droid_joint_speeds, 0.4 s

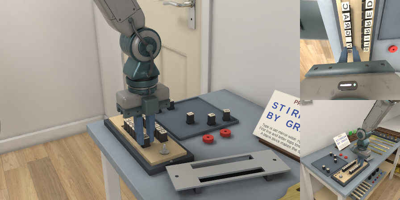R joints 17 35 12 118 -14 28 -92, 495 -52 46, 0 1 -100, 99 12 0, 14. Torso joints 481. Base. Camera 283 -721 440, 30 87 -39, 94 -34 -5

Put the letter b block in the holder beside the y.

[0.01, -0.03, 0.01, -0.02, 0.02, 0.05, 0.00, 0.73, 0.000, 0.000, 0.000, 0.000]
